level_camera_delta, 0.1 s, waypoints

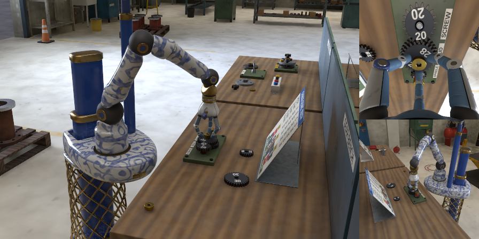R 129 709 1618, 0 100 -1, -70 1 72, 40, tips 0 -28 146, 24 14 146, -24 14 146. Base. Camera 1648, 0 37 93, 100 -1 0

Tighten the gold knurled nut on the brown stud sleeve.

R500500501500426501488t500507500i494496500m506497500 B500500500
